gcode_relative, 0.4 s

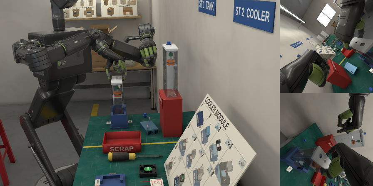R 449 21 1000, 32 -29 -90, 67 74 0, 28, tips 14 18 124, 14 76 125, 7 45 62, -10 43 56, -22 41 51. L 521 154 1048, 42 -14 -90, -55 75 -37, 0, tips 21 -44 81, 18 -48 125, 6 -43 75, -10 -40 66, -22 -38 59. Base. Camera 1565 -891 1389, -69 65 -31, 69 72 -3

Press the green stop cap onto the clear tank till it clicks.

T1 G91 G1 X-0.4 Y0.0 Z-1.9 A0.0 B0.0 C0.0 S12.1
T1 M100 (thumb) 1.9 20.5 -10.5
T1 M100 (index) 3.5 -19.2 -11.1
T1 M100 (middle) 0.0 -0.1 1.0
